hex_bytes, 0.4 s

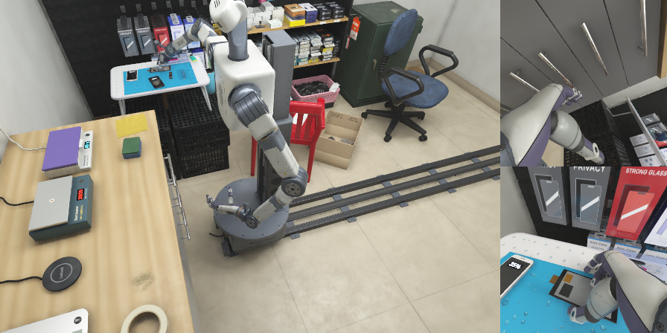R -602 990 1883, -52 84 -16, -28 1 96, 46, tips 15 5 123, 15 87 123, 7 44 74, -10 40 66, -21 40 59. L -155 1180 969, -38 -11 92, 92 -14 36, 96, tips 15 12 123, 21 -106 124, 4 -106 125, -13 -107 122, -28 -104 102. Base. Camera 1756, 0 72 70, 100 0 0

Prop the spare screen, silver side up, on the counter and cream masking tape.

7948148407CE80C8288DF80280382B7FF7EC80B8008007EE7FE8007EE800800800800800800800800800000800800800800800800800800800800800800800800800800800800
